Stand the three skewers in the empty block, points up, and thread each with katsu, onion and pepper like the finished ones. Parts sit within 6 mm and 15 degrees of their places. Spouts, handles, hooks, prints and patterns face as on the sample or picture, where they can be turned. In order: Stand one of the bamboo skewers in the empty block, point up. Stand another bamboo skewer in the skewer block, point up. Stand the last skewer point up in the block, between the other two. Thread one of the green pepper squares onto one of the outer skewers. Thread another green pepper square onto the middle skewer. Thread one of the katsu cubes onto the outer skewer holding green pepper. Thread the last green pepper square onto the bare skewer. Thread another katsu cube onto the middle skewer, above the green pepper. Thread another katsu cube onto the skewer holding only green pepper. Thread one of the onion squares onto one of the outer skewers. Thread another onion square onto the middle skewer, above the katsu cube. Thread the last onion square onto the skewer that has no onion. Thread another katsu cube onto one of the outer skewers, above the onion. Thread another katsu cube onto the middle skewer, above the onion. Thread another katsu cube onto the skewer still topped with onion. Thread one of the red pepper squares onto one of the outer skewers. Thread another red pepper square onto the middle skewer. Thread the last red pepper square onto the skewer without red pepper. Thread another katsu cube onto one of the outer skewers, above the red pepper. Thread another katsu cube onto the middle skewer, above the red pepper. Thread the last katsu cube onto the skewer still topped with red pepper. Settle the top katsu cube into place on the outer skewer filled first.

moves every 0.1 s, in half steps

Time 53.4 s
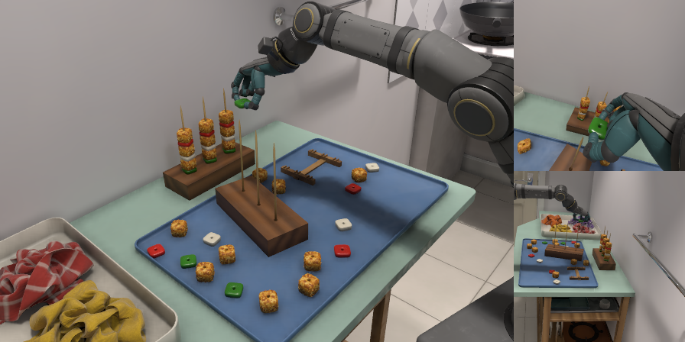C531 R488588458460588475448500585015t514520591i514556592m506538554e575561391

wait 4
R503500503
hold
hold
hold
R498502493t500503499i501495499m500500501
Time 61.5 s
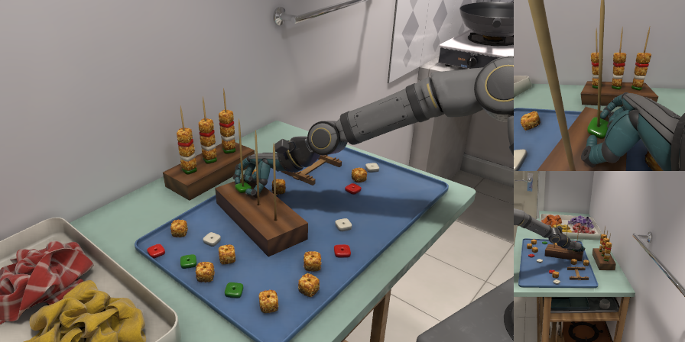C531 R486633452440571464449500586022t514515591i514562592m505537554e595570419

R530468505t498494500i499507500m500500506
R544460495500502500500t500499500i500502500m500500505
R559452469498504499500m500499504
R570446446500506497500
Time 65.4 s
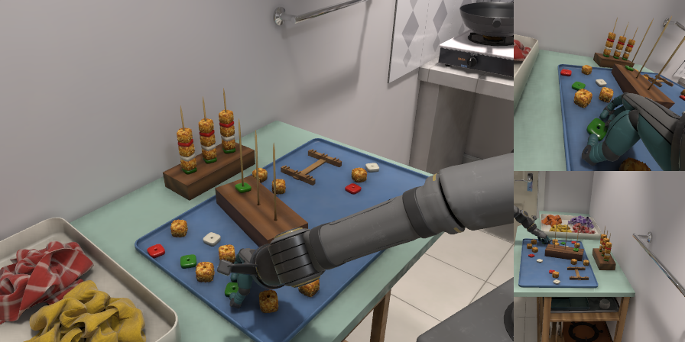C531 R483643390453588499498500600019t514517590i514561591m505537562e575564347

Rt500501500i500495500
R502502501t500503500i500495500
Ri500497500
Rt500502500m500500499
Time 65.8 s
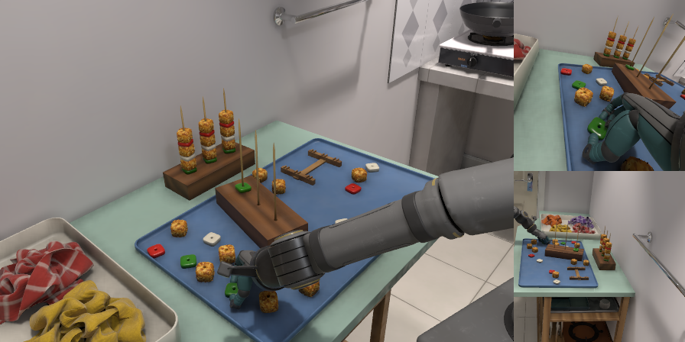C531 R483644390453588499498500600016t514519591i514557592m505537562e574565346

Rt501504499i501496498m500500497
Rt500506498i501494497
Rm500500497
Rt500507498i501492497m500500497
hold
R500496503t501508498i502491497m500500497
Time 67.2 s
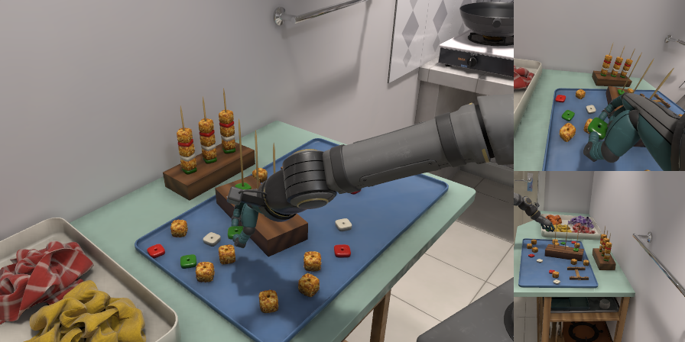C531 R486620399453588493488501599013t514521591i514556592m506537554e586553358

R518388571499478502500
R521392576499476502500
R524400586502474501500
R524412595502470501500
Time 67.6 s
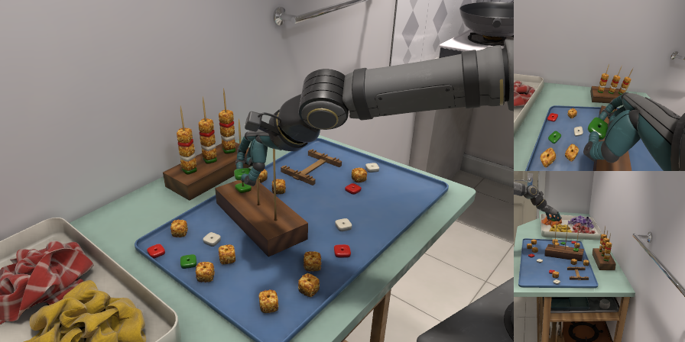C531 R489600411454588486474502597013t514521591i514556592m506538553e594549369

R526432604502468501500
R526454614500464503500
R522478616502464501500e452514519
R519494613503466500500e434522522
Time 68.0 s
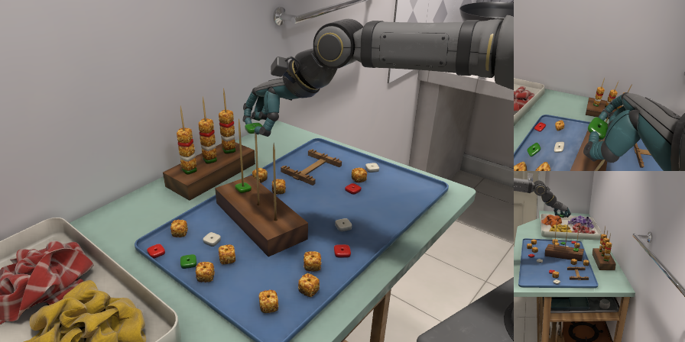C531 R495588432458587476453501588013t514521591i514556592m506538553e592550375

R511502591503474500500e435526523
R508504567503482500500
R504502535
hold
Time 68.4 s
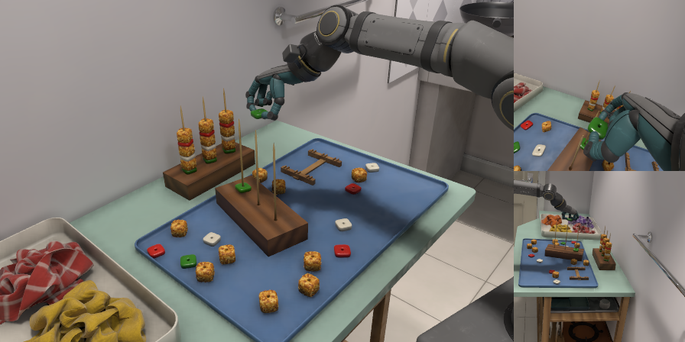C531 R497588446462588472442500581013t514521591i514556592m506538553e582554379

R502500501500498500500
R502500501
hold
hold
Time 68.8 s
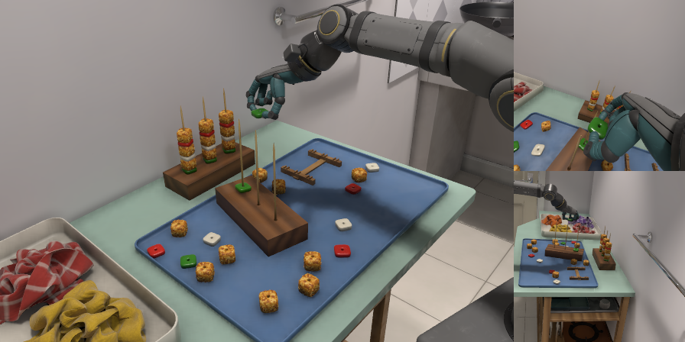C531 R497588446462588472441500581013t514521591i514556592m506538553e582554379

hold
hold
R500498500
hold
R500498500
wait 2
R497502492500502500500
R493504484
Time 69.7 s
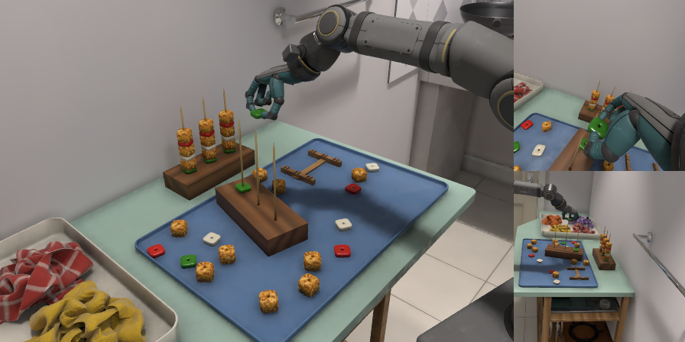C531 R496588445462588472442500581013t514521591i514556592m506538553e582554379

R491508477500504500500
R493510478
R494510482
R496512489
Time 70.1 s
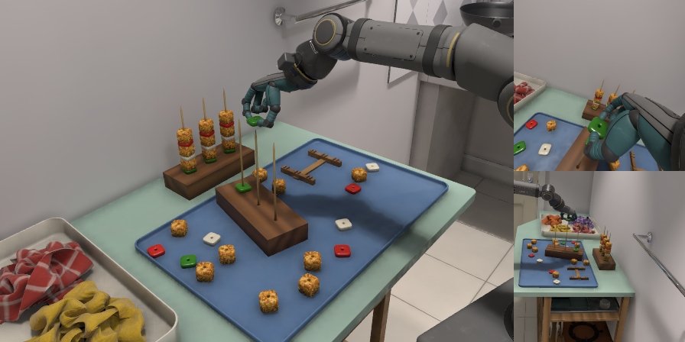C531 R494590441461588473443500582013t514521591i514556592m506538553e583553377

R498512496
R500514500
R502516501
R502520501
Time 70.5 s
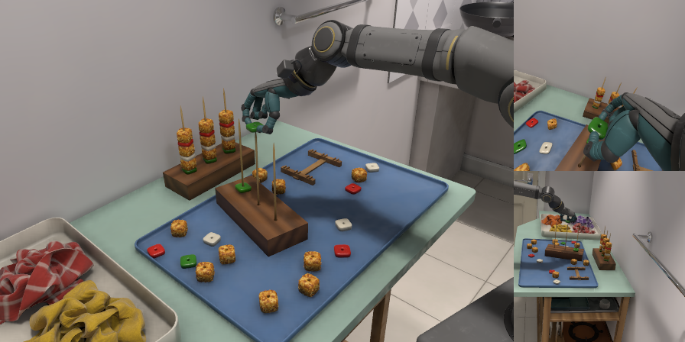C531 R494593440461588473443500582013t514521591i514556592m506538553e583553376

R502522501
R502524501
R500526500
R500526500
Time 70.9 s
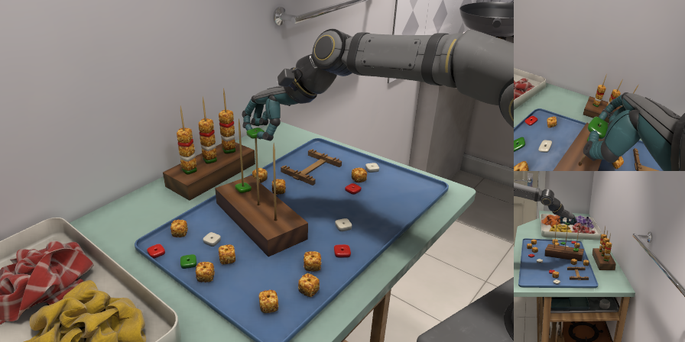C531 R494597440461588473443500582013t515521590i514556592m506538553e583553376

R500518500496500505500
R500508500492500512500
R500502503486502520500e509496505
R502502501483500523500
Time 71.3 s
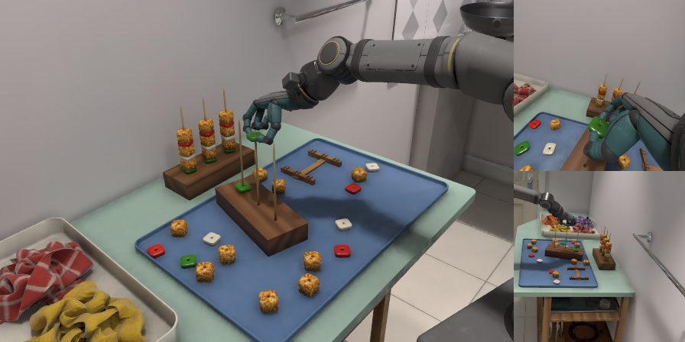C531 R494598440454583469443500582013t515521590i514556592m506538553e584553377

R500502503482500524500e503498503
R502500501482500524500
R502500504486500520500e496502499
R503504503490500515500
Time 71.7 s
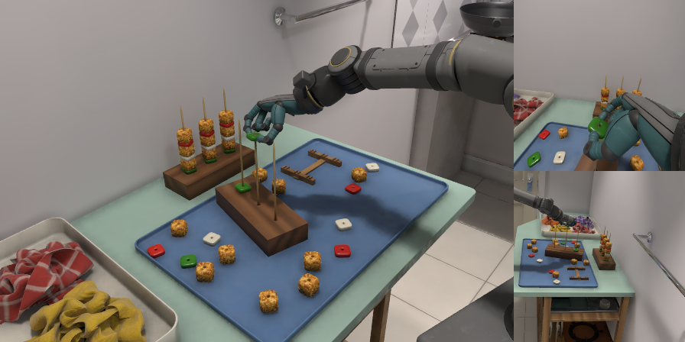C531 R494598440443573461443500582013t514521590i514556592m506538553e585552377

R500520500
R500542497
R500570494e478510495
R499592492e468516494
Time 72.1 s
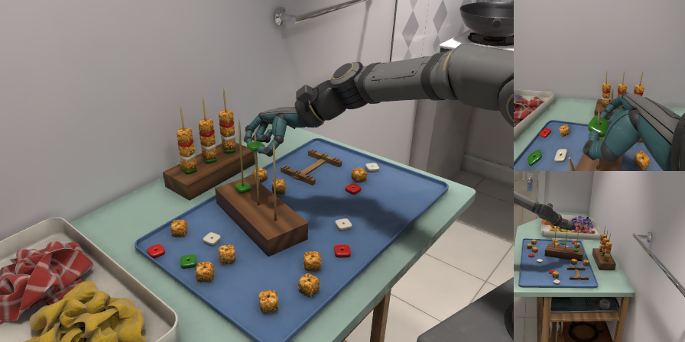C531 R494605439441571460443500582013t515522590i514556591m506538553e583553377

R500606494e454524492
R500612497e446530496
R500610500
R500604500
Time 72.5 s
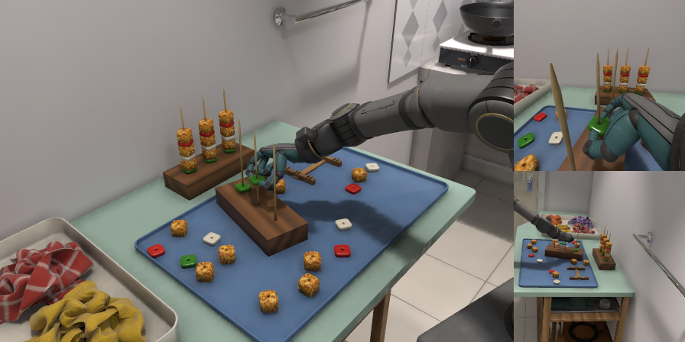C531 R494623439441571460443500582012t516522590i514556591m506538553e575558376

R500586500e450538497
R500564500e458534493
R500538500e473522495
Rt498510497
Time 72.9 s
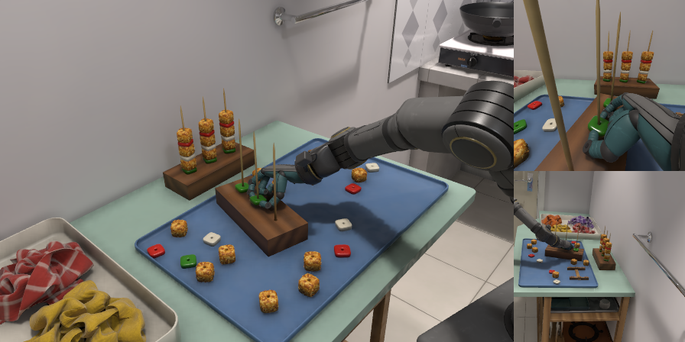C531 R494633439442571460443500582012t516522590i514556591m506538553e568563376

hold
hold
hold
hold
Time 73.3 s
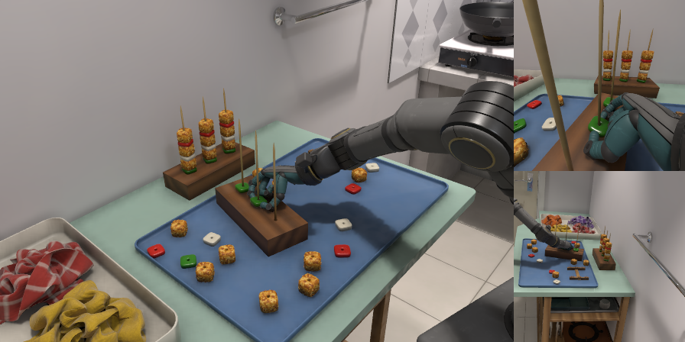C531 R494633439442571460443500582012t514522590i514556591m506538553e567563376

hold
R500500500t500508497i502490495
R500498500t500503499i501496499
Rt500499500i500501500
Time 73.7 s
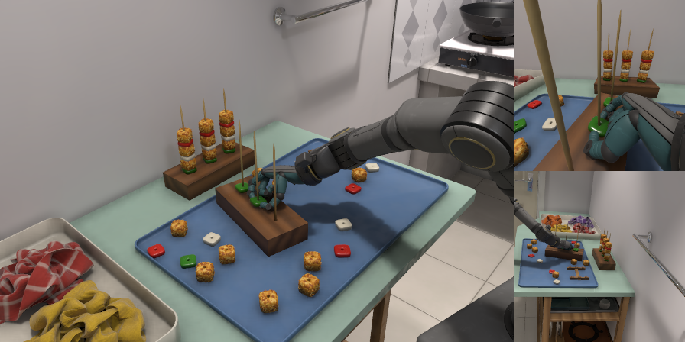C531 R494633439442571460443500582013t514522590i515557592m506538553e568563376

Rt500498500
Rt500498500i500501499
R502498501t500497500i500501499
R509490508t499494500i499505499m500500501
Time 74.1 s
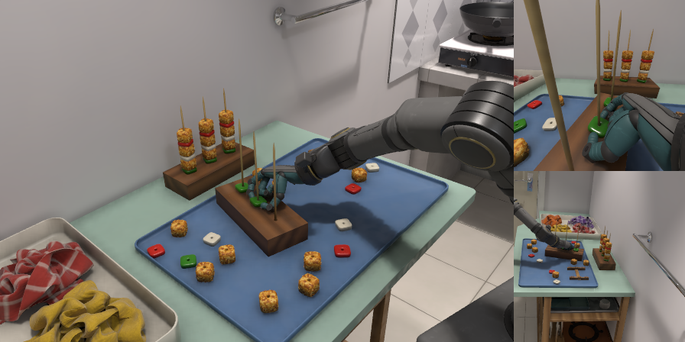C531 R494633439442571460443500582018t514518591i514559591m506538553e568563376

R518476513t498491500i498509500m500499505
R527452521500502500500t499494500m500498506
R530430523i499504500m500499506
R526404522500506497500m500500505
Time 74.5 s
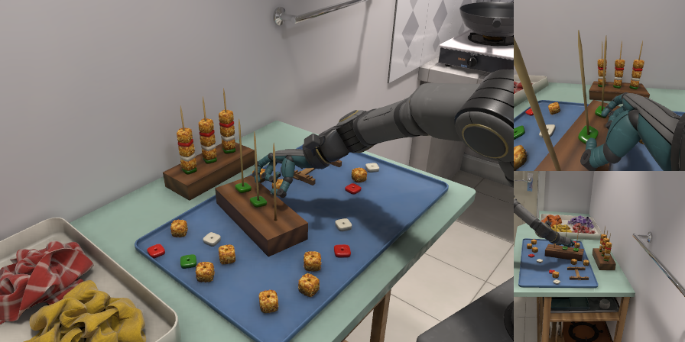C531 R498624442441571461444500583028t513511591i513567591m506536559e572560376

R515386516501508496500
R505374507500512494500e554468480
R497372497500514494500m500500501
R489378491501516493500
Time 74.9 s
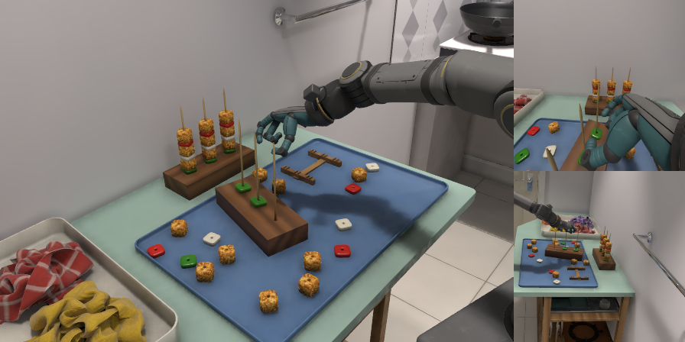C531 R499601443441573465451502587028t513511591i513567591m506536562e581554373

R486390485502516494500
R486416483502514494500
R489440485501510496500
R492468491500506497500
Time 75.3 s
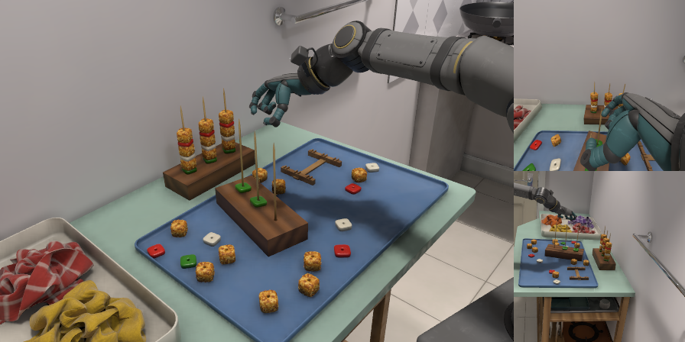C531 R497588440442576471457502590028t513511591i513567591m506536562e582554367

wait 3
R502500501
hold
Rt500500501i500500502
Rt501497506i499505508
Rt501490512i499513513
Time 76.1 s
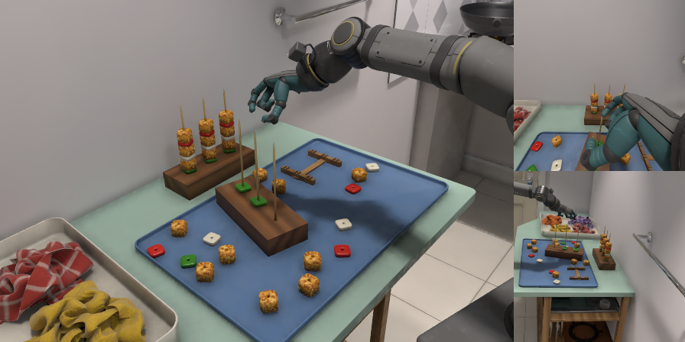C531 R496586440441576471459503591028t513511591i513568592m506536562e582554366

Rt499483511i500517510
Rt500482507i501513505
Rt501487502
Rt500494500i501504500
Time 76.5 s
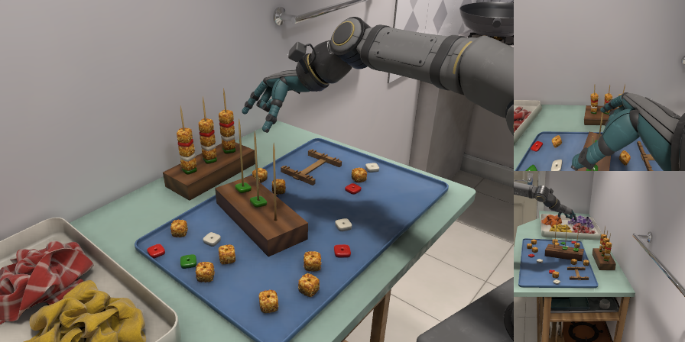C531 R496586440441576471458503591056t513493604i512587604m506536562e582554366

hold
hold
R497484495500504500500t499505501i500495501
R490468484501508498500t499511501i499489501
R480456467502516494500t499515501i499488500
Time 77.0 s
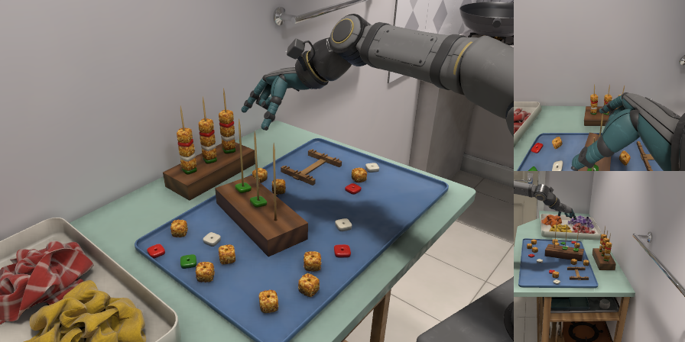C531 R495584439441576473460502592052t513495604i513582606m506536562e581555365

R474458454504520493500t500512500i500492499
R470476443505524491500i500497499
R469500434505524491500t500507500i500495500
R470532427503526490500t500503500i500498500
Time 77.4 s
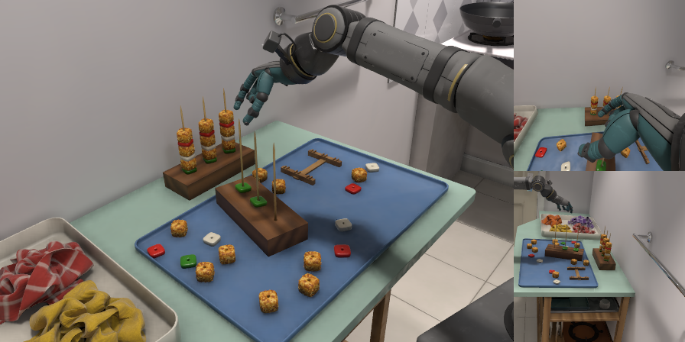C531 R490579429442580483474502596035t513507604i513573605m506536562e576560355

R469560423503526490500t500505500i500494500
R470584424503526490500t500513499i501487499m500500498
R473596430503522490500t500499500i501500500m500500501
R475604437502520491500i500504500m500500501
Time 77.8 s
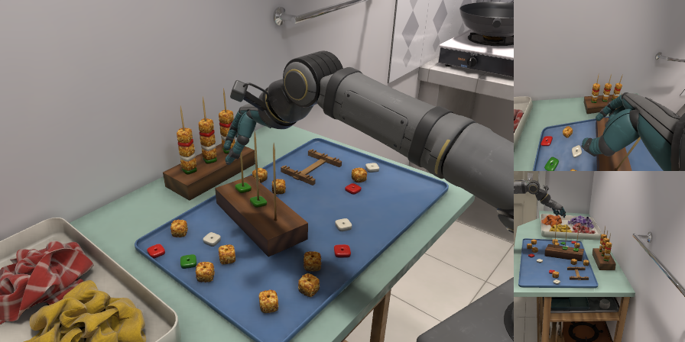C531 R484593416446584494490501599022t513515604i513563605m506536561e571571341

R479608442502518491500
R479612448501518493500
R479612451499516492500e480578462
R480608456499514492500e481574470
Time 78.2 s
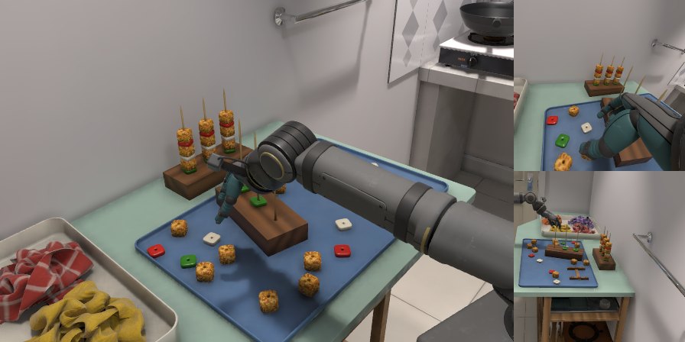C531 R480613406449586501501500600032t513509605i513570605m506536563e568584332

R482600463501512493500e487552481
R487580473500510497500e494524492
R490556481498508499500e498506499
R495530490498504499500e499500502
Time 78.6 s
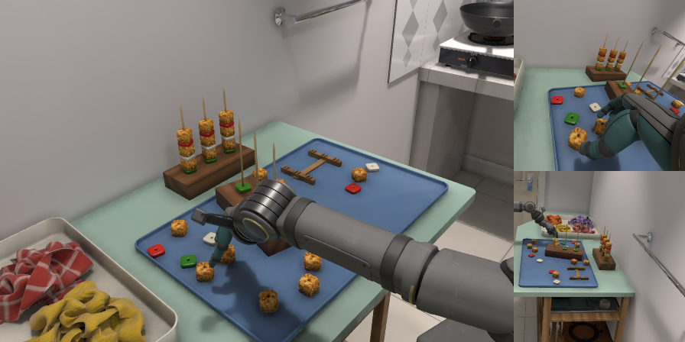C531 R477629400452588504508500600032t513509605i513570605m505536563e566591329

Re499500502
hold
hold
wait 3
R489510501t500506500i500495500
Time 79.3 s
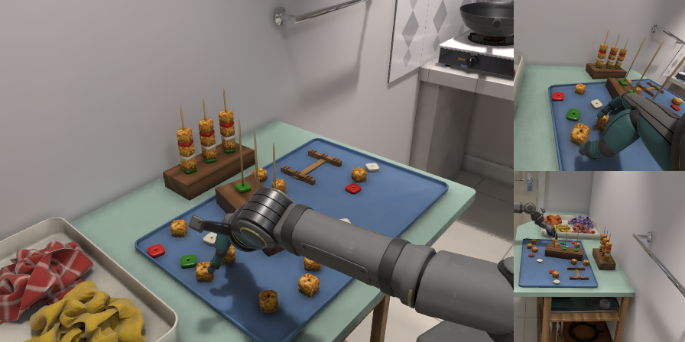C531 R477630399453588504509500600032t513509605i513570605m505536563e566591330

R479524500
R475536502i500495500e480514514
R479536503500502500500t500504500i500495500e484506515
R487526502t500504500i500495500e490500512
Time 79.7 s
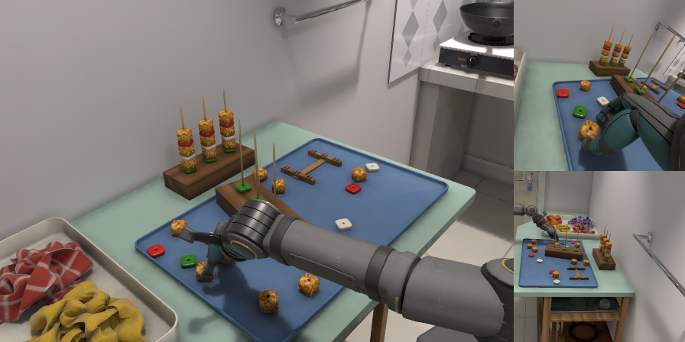C531 R473636399453588504509500600023t513514605i513564605m505536563e563593332

R493516502t500504500i500495500
R499506502t500504500i500495500
Rt500504500i500495500
R502500501t500504500i500495500
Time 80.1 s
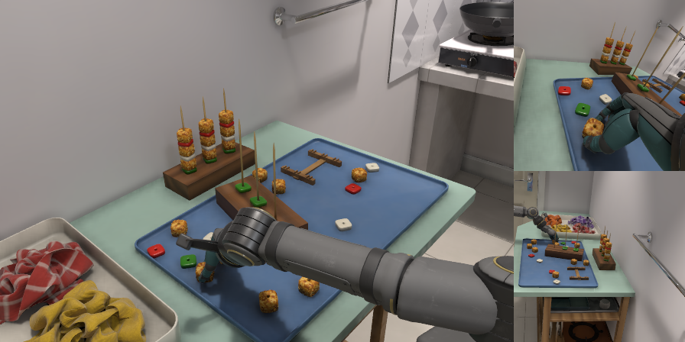C531 R472638399453588505510500600016t513518605i513558605m506536563e562593333

Rt500501500i500499500
Rt500505499i500495499m500500499
Rt500510497i501491497m500500497
Rt501512497i502488497
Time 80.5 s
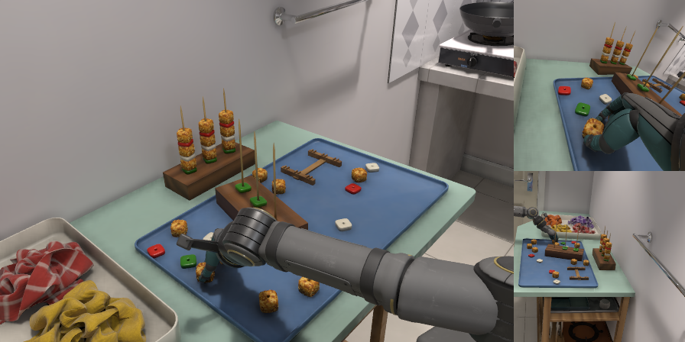C531 R472638399453588505510500600014t513520604i513557605m506536561e562593333

Rm500500497
Rt501512497i502488497m500500497
R502496501
R502484504500498500500i501489497m500500497
